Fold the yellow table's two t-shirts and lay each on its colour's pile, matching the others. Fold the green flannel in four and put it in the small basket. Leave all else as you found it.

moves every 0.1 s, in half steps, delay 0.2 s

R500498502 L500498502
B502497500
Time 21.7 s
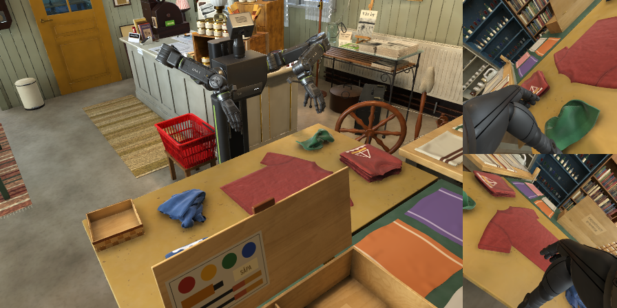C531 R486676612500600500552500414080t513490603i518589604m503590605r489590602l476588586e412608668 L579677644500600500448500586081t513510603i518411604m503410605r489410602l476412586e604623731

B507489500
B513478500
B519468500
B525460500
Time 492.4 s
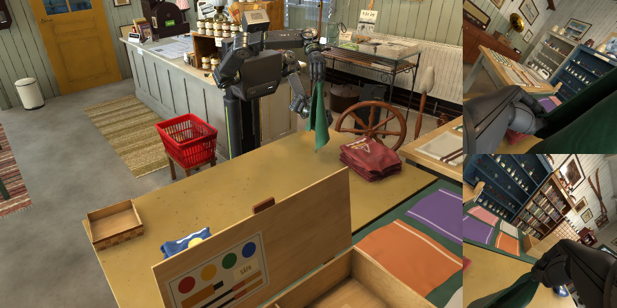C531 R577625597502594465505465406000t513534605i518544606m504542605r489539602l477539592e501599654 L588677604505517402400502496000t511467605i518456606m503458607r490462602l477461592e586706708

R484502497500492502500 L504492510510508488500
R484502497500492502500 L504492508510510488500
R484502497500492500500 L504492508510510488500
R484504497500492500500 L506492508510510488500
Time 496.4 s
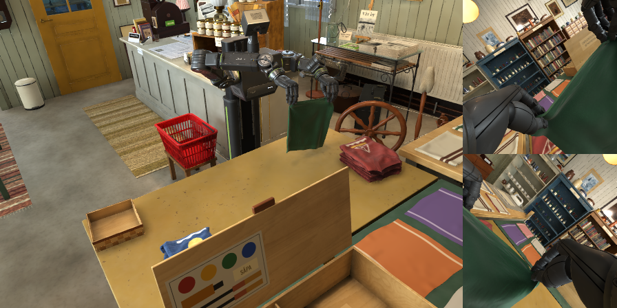C531 R549644590515594469566467433000t513535604i518543606m504542605r489539602l477539592e454610641 L591655615505590456464543583000t511467605i518457606m503458607r490462602l477461592e624655710

R490508502500492502500 L496484504512510488500e498462500
R492510502500492502500 L496486504510508488500e496464498
R492510502498492502500 L496488504510508488500e494468496
L498490504e496476498
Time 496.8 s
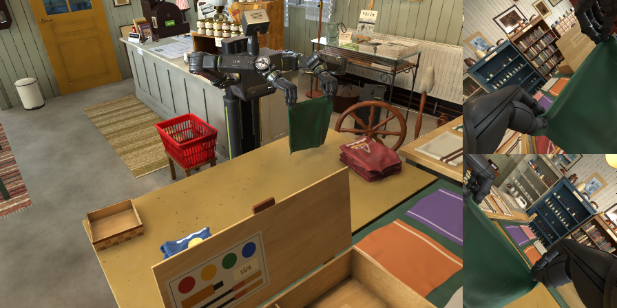C531 R547647589516594470570467436000t513535604i518543606m504542605r489539602l477539592e452612641 L590653616510592463473539588000t511466605i518457606m503458607r490462602l477461592e624648709

hold
hold
R500498502500500500500
hold
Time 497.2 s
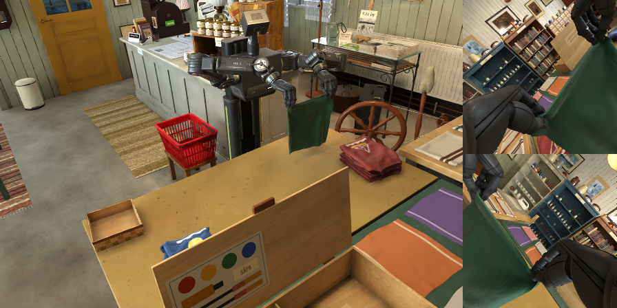C531 R546648589517594470572467438000t513535604i518543606m504542605r489539602l477539592e450613640 L590652616513593466477536590000t511466605i518457606m503458607r490462602l477461592e623643709

hold
R496500500500498500500 L500494502502504496500
R494504502500494502500 L498490502506506492500e496476500
R492508502500492502500 L496488504508508488500e492470496
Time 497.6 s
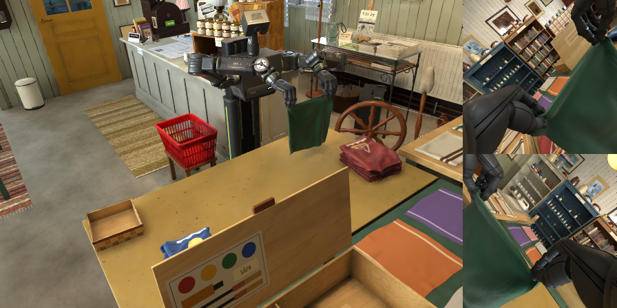C531 R547648590517594470572467438000t513535604i518543606m504542605r489539602l477539592e450613640 L590652616513593466477536590000t511466605i518457606m503458607r490462602l477461592e623643709

R492510502498494502500 L496488504508508490500e492466498
L498490504506506492500
hold
hold
